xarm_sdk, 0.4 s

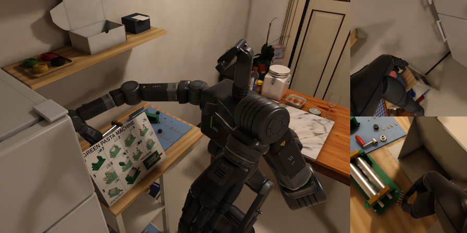R 456 -539 171, -1 -48 -88, -64 68 -37, 4, tips 15 34 124, 16 60 125, 7 45 63, -10 43 56, -22 42 51. L 516 322 621, 0 0 -100, -100 0 0, 96, tips 15 12 123, 21 -106 124, 4 -106 125, -13 -107 122, -28 -104 102. Base. Camera 746 514 1090, -50 -62 -61, -77 63 -2
right.set_servo_cartesian([456.2, -539.4, 170.9, -157.2, -18.2, -144.2])
right.set_gripper_position(32)
right.move_thumb(15.3, 33.8, 124.3)
right.move_index(15.6, 59.8, 125.2)
right.move_middle(6.6, 45.0, 63.2)
right.move_ring(-10.1, 43.2, 55.6)
right.move_little(-21.8, 41.8, 50.7)
left.set_servo_cartesian([515.5, 322.3, 621.3, 179.8, 0.2, -90.0])
left.set_gripper_position(850)
left.move_thumb(15.0, 12.0, 123.1)
left.move_index(21.1, -105.7, 124.2)
left.move_middle(4.0, -106.2, 125.3)
left.move_ring(-12.5, -106.9, 121.5)
left.move_little(-28.1, -104.4, 102.2)
base.move(0.0, 0.0, 0.0)

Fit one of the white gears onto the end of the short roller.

right.set_servo_cartesian([467.3, -553.6, 145.6, -142.0, -21.3, -157.8])
right.set_gripper_position(0)
right.move_thumb(16.0, 42.4, 121.1)
right.move_index(16.6, 51.0, 122.3)
right.move_middle(6.6, 44.4, 63.4)
right.move_ring(-10.4, 42.7, 55.7)
right.move_little(-21.2, 41.1, 50.9)
left.set_servo_cartesian([515.6, 322.6, 621.2, 180.0, 0.2, -90.0])
base.move(0.1, 0.1, 0.0)
